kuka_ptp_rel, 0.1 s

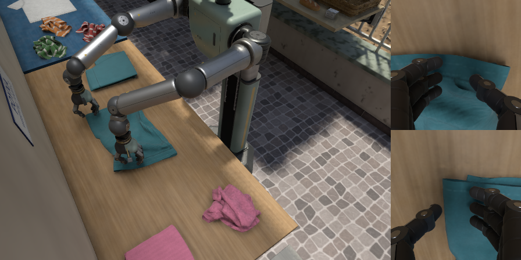R joints 92 6 -133 33 -65 36 -55, 715 -218 889, 0 0 -100, -100 1 0, 37, tips 0 -28 145, 23 27 147, 0 27 146, -23 26 146. L joints 97 14 -124 61 -65 21 -59, 660 172 893, 0 1 -100, 95 -31 -1, 36, tips 0 28 145, 23 -26 146, 0 -26 146, -23 -26 147. Torso joints 759. Base. Camera 794 883 1898, -35 -53 -77, -83 56 -1

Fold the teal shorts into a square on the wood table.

R: PTP_REL {A1 -1.24, A2 -1.24, A3 -2.17, A4 -2.68, A5 0.84, A6 2.67, A7 -0.17}
R: GRIP(37.5)
L: PTP_REL {A1 -0.64, A2 -0.12, A3 -0.18, A4 -0.50, A5 0.47, A6 -0.16, A7 -0.15}
